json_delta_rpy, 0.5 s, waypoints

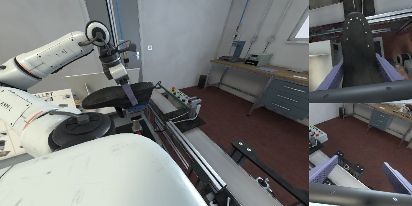R 462 -193 479, 72 41 -57, 50 -87 1, 128. L 191 510 292, 30 11 -95, 2 -99 -11, 81. Base. Head 65 33. Camera 109 82 532, 36 76 -55, 90 -43 0

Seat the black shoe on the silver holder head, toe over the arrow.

{"right": {"position": {"x": -0.8, "y": -1.5, "z": -0.8}, "rotation": {"roll": 0.1, "pitch": 0.0, "yaw": 0.0}}, "left": {"position": {"x": -0.2, "y": 8.9, "z": -2.0}, "rotation": {"roll": -4.3, "pitch": 0.6, "yaw": 0.0}, "grip": 0.56}, "base": {"forward": -0.3, "left": 0.0, "turn_left": 0.0}, "head": {"pan": -0.2, "tilt": 0.0}}
